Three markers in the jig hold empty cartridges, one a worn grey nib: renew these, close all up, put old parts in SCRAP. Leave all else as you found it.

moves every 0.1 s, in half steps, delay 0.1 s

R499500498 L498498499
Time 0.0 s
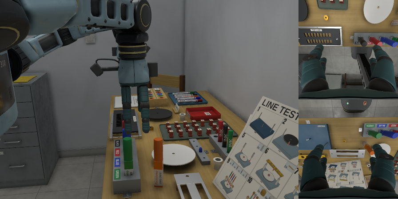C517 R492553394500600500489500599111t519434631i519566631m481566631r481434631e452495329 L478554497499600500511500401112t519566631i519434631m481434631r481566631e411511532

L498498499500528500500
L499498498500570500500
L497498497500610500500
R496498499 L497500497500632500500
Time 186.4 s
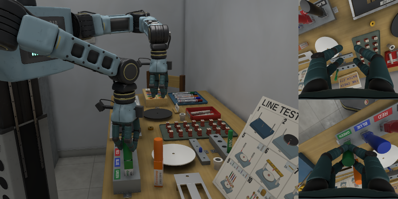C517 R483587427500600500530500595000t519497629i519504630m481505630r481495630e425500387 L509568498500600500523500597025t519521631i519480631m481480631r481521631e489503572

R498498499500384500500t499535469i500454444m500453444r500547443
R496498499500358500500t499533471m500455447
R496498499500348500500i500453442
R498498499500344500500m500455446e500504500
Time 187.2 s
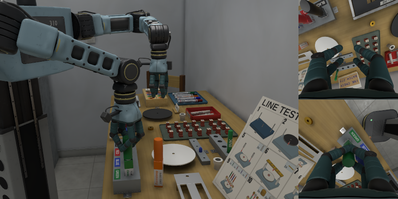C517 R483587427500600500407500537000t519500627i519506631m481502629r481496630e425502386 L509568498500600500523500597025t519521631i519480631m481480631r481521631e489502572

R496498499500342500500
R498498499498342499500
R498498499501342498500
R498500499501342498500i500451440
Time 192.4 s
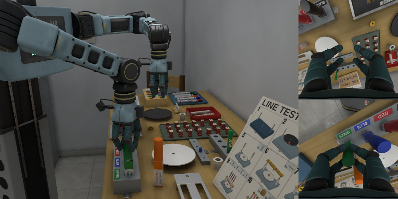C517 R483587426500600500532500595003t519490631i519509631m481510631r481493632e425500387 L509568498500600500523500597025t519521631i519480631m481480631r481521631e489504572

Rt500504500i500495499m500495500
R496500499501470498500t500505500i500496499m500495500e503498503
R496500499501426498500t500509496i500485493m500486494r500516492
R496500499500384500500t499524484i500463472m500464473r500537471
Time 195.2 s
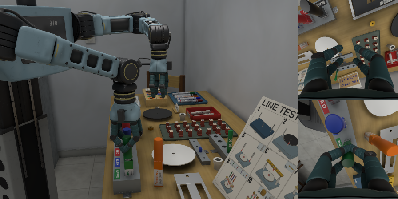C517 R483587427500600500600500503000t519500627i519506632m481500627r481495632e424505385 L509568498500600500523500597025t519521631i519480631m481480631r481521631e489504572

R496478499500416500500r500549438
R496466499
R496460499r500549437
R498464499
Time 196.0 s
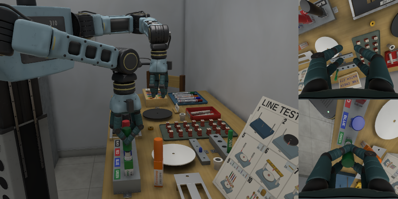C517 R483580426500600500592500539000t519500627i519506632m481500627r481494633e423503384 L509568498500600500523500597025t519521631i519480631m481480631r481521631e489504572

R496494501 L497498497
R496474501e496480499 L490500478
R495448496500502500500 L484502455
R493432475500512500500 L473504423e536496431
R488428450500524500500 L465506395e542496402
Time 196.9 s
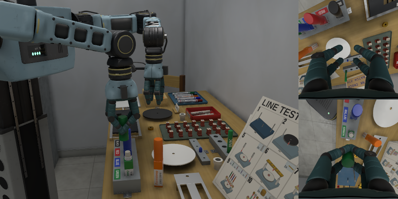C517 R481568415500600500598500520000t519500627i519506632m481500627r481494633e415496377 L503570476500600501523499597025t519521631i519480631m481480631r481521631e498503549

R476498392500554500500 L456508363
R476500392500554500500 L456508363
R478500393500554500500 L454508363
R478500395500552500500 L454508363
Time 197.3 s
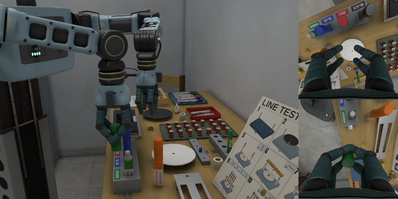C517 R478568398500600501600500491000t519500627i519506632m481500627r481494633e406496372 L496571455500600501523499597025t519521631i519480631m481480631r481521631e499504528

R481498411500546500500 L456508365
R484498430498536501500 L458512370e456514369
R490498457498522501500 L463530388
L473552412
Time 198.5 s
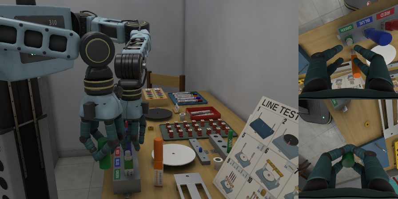C517 R475568382500600500594500465000t519500627i519506632m481500627r481494633e401497369 L487584425500600500523500597025t519521631i519480631m481480631r481521631e489513500

L499498504
hold
R500498506
hold
R500498506
R500498506
hold
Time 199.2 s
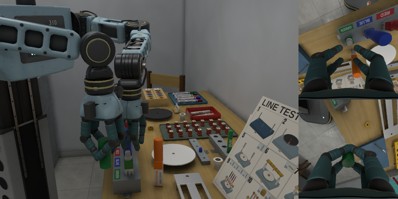C517 R475568383500600500594500465000t519500627i519506632m481500627r481494633e401497369 L487584425500600500523500597025t519521631i519480631m481480631r481521631e489513500

hold
hold
L501516504
L502532507
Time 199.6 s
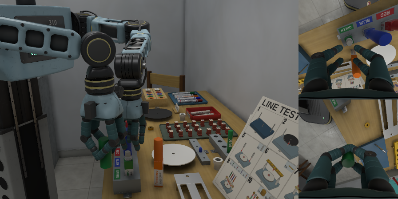C517 R475568383500600500594500465000t519500627i519506632m481500627r481494633e401497370 L487584425500600500523500597025t519521631i519480631m481480631r481521631e489513500

L502546507
L500546506
L498534506
L499518504
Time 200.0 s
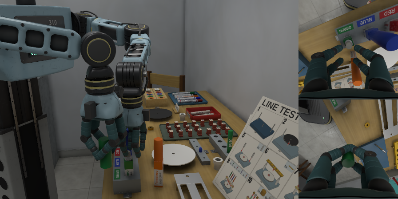C517 R475568383500600500594500465000t519500627i519506632m481500627r481494633e401497370 L488591425500600500523500597025t519521631i519480631m481480631r481521631e488517500

hold
Lt500495500i500504500m500504500r500496500
hold
Lt500495500
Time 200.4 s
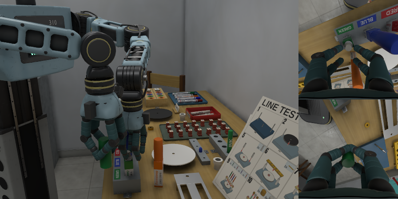C517 R475568383500600500594500465000t519500627i519506632m481500627r481494633e401497370 L488592425500600500523500597019t519517631i519482631m481482631r481518631e488517500

Lt500495500i500504501m500504501r500496501
Lt500496500i500504501m500504501r500496501
Li500504500m500504500r500495500
Lt500497498i500505498m500504498r500495498
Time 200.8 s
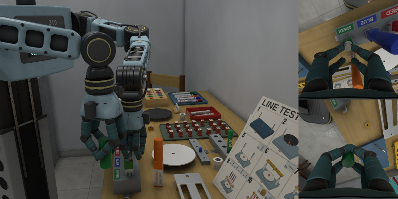C517 R475568383500600500594500465000t519500627i519506632m481500627r481494633e401497370 L488592425500600500523500597013t519514632i519485632m481486631r481514632e488517500

Lt500491496i500513494m500512494r500488494
Lt500485493i500522489m500520490r500481490
Lt500485493i500523489m500519490r500482490
Lt500484493i500523489
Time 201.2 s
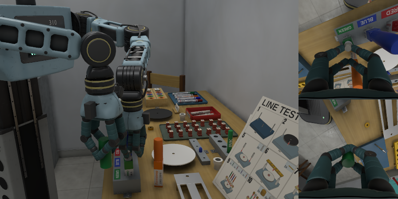C517 R475568383500600500594500465000t519500627i519506632m481500627r481494633e401497370 L488592425500600500523500597010t519512630i519486631m481495627r481506627e488517500

Lr500486493
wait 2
L499496504
L499474504
L499448504e508472502
L499416502e511454505
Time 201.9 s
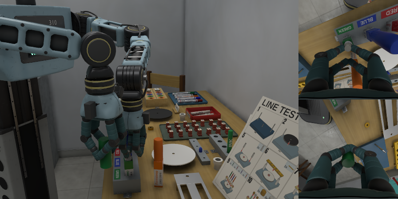C517 R475568383500600500594500465000t519500627i519506632m481500627r481494633e401497370 L488591425500600500523500597010t519512630i519486631m481495627r481506628e488516500

L499394502
L499378504
L500372506
L509376526501498496500
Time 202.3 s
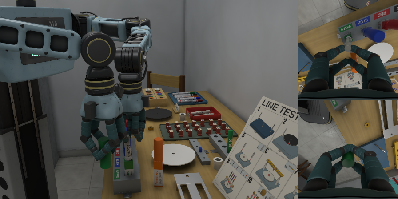C517 R475568383500600500594500465000t519500627i519506632m481500627r481494633e401497369 L488575425500600500523500597010t519512630i519486631m481495627r481506628e490507502

L521384548500496492500e520438544
L536406582500494485500e530444572
L548430609501492482500e535452598
L554462630503490478500e534466615
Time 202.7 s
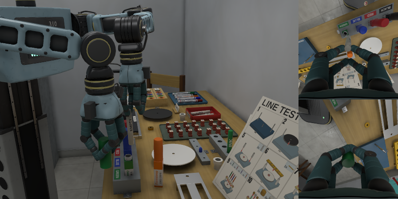C517 R475568383500600500594500465000t519500627i519506632m481500627r481494633e401497370 L491558432505600500521499598010t519512630i519486631m481495627r481506628e495498512

L558486639503488478500e528478626
L556508645503488476500e521488630
L554520644501488475500e513498629
L552528645501488475500e504506631
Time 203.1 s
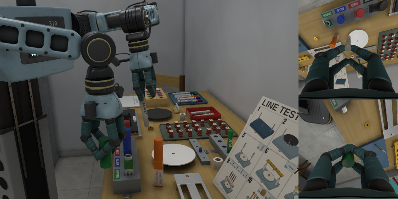C517 R475568383500600500594500465000t519500627i519506632m481500627r481494633e401497370 L501556456519598501515496599010t519512630i519486631m481495627r481506628e498495531

L552532645501488477500e494508630
L552534645503488478500
L552534645503488478500
L552532645503488476500
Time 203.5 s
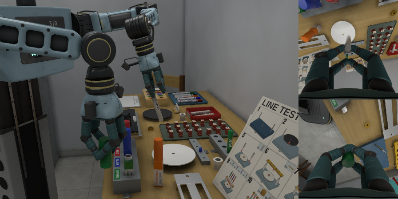C517 R475568383500600500594500465000t519500627i519506632m481500627r481494633e401497370 L509560475530596502509495599010t519512630i519486631m481495627r481506628e497497552

L550532645503488476500
L550532643503488476500
L550534643503488476500
L550534643501488475500
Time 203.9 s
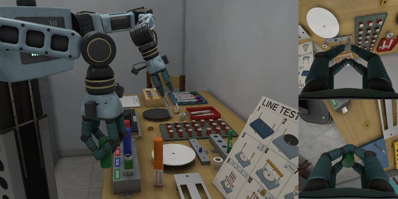C517 R475568383500600500594500465000t519500627i519506632m481500627r481494633e401497370 L517565497541591505502494600010t519512630i519486631m481495627r481506628e489501572

L552534644501488475500
L552532645501488475500t500486494i500524488m500514493
L550532645503488476500
L550532645503488476500
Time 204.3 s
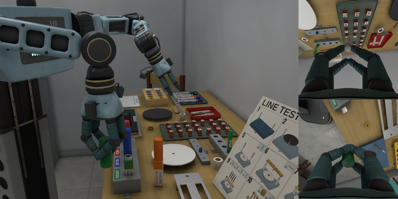C517 R475568383500600500594500465000t519500627i519506632m481500627r481494633e401497370 L526570518552585507495494600010t519512630i519486631m481495627r481506628e475507588

L550532643503488476500
L550532643501488475500e406518553
L550532639501490475500
L543526620503492478500
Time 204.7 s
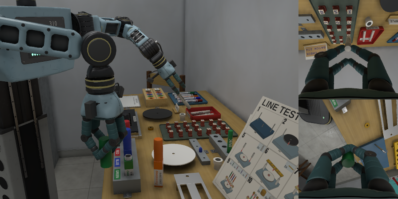C517 R475568383500600500594500465000t519500627i519506632m481500627r481494633e401497370 L534574540561578511488495599010t519512630i519486631m481495628r481506628e461509597

L531522595503494484500
L519514562
L508506534502496494500
hold
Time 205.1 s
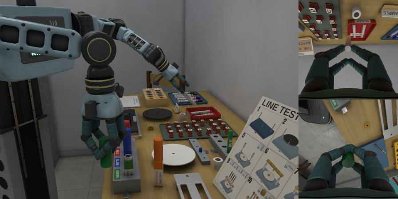C517 R475568384500600500594500465000t519500627i519506632m481500627r481494633e402497370 L540578554567573514485495599010t519512630i519486631m481495628r481506628e455510600

hold
hold
hold
L515506513500498494500
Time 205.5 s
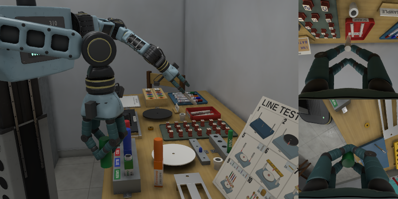C517 R475568383500600500594500465000t519500627i519506632m481500627r481494633e402497370 L540578555568572515484495599010t519512630i519486631m481495628r481506628e454510600

L534516527500494487500
L562528550501490477500
L583538565501486471500
L588550573502486467500
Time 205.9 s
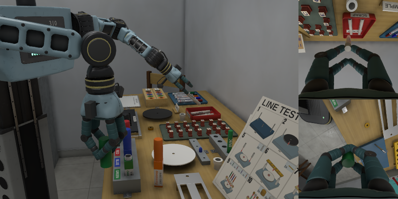C517 R475568383500600500594500465000t519500627i519506632m481500627r481494633e402497370 L548581561573566518479496598010t519512630i519486631m481495628r481506628e458510598

L586560568501486469500
L565570553499490475500
L544574534500494481500e569512452
L523570520e555520456
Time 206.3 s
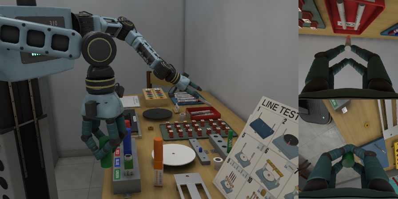C517 R475568384500600500594500465000t519500627i519506632m481500627r481494633e401497370 L560591571580555523473499596010t519512630i519486631m481495628r481506628e469510592

L508562509t500489496i500518492m500510495r500489495
L501542502t500496499i500506498m500504499r500496499
Lt500501500i500499500m500499500r500501500
Lt500503500i500497500m500497500r500503500
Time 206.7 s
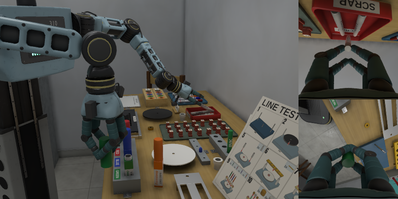C517 R475568383500600500594500465000t519500627i519506632m481500627r481494633e401497370 L561599572582553524472500596012t519513631i519485631m481494628r481507628e474513588

Lt500505500i500495500m500495500r500505500
Lt500508500i500493500m500490501r500509501
Lt500506500i500495500m500489502r500510502
Li500498500m500490502r500509502
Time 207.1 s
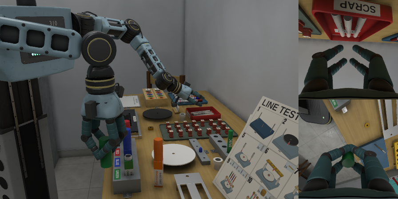C517 R475568383500600500594500465000t519500627i519506632m481500627r481494633e401497370 L561599572582553524472500596025t519520631i519479631m481486629r481514629e474513588

L496496499
L492476498m500496501r500504501
L485452493
L482422476501502502500
